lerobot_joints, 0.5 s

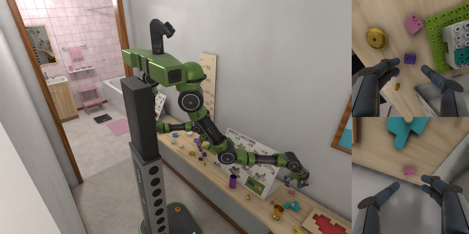R joints 36 24 64 1 -47 -160, 597 -549 934, 18 17 -97, -63 77 2, 44, tips 0 -31 146, 12 30 147, -12 30 147. L joints -35 -16 111 -13 -57 -160, 378 39 924, -1 0 -100, 95 -31 -1, 44, tips 0 31 146, 12 -30 147, -12 -30 147. Torso joints 784. Base. Camera -403 -953 1893, 42 77 -47, 86 -50 -5
{"right_j1.pos": 35.8, "right_j2.pos": 24.2, "right_j3.pos": 64.3, "right_j4.pos": 1.4, "right_j5.pos": -47.2, "right_j6.pos": -160.3, "right_grip.pos": 35, "right_thumb_x.pos": 0.0, "right_thumb_y.pos": -31.1, "right_thumb_z.pos": 145.8, "right_index_x.pos": 11.5, "right_index_y.pos": 30.3, "right_index_z.pos": 147.0, "right_middle_x.pos": -11.5, "right_middle_y.pos": 29.9, "right_middle_z.pos": 146.7, "left_j1.pos": -34.7, "left_j2.pos": -15.6, "left_j3.pos": 110.7, "left_j4.pos": -12.5, "left_j5.pos": -57.2, "left_j6.pos": -160.2, "left_grip.pos": 35, "left_thumb_x.pos": 0.0, "left_thumb_y.pos": 31.1, "left_thumb_z.pos": 145.5, "left_index_x.pos": 11.5, "left_index_y.pos": -29.5, "left_index_z.pos": 147.0, "left_middle_x.pos": -11.5, "left_middle_y.pos": -30.0, "left_middle_z.pos": 147.0, "t1.pos": 784.3, "forward.pos": 0.0, "left.pos": 0.0, "turn_left.pos": 0.0}

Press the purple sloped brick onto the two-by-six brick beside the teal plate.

{"right_j1.pos": 35.7, "right_j2.pos": 24.3, "right_j3.pos": 62.2, "right_j4.pos": 1.6, "right_j5.pos": -44.6, "right_j6.pos": -160.2, "right_grip.pos": 35, "right_thumb_x.pos": 0.0, "right_thumb_y.pos": -31.2, "right_thumb_z.pos": 145.8, "right_index_x.pos": 11.5, "right_index_y.pos": 30.3, "right_index_z.pos": 146.9, "right_middle_x.pos": -11.5, "right_middle_y.pos": 29.9, "right_middle_z.pos": 146.6, "left_j1.pos": -34.7, "left_j2.pos": -15.5, "left_j3.pos": 110.7, "left_j4.pos": -12.5, "left_j5.pos": -57.3, "left_j6.pos": -160.3, "left_grip.pos": 35, "left_thumb_x.pos": 0.0, "left_thumb_y.pos": 31.2, "left_thumb_z.pos": 145.5, "left_index_x.pos": 11.5, "left_index_y.pos": -29.6, "left_index_z.pos": 146.9, "left_middle_x.pos": -11.5, "left_middle_y.pos": -29.5, "left_middle_z.pos": 146.9, "t1.pos": 784.3, "forward.pos": 0.0, "left.pos": -0.1, "turn_left.pos": 0.0}
